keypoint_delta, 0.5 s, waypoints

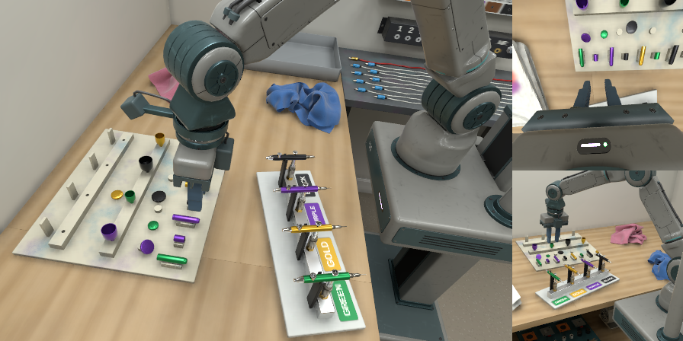R -56 396 341, -6 100 -1, 7 1 100, 27. Base. Camera 1341, 7 70 71, 100 -9 0

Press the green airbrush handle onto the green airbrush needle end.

R446558459511500500516501500 B500500500
